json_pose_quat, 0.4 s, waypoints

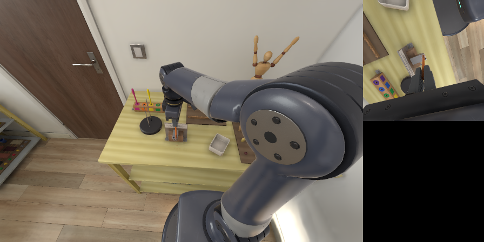R 385 211 211, 0 0 -100, -100 8 0, 6. Base. Head 4 50. Camera 17 159 662, 64 4 -76, 7 -100 0
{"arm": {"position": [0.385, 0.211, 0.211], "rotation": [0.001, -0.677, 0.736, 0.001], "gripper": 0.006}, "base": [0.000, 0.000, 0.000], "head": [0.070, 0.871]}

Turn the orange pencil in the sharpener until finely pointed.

{"arm": {"position": [0.386, 0.211, 0.209], "rotation": [0.002, -0.389, 0.921, 0.001], "gripper": 0.000}, "head": [0.070, 0.868]}
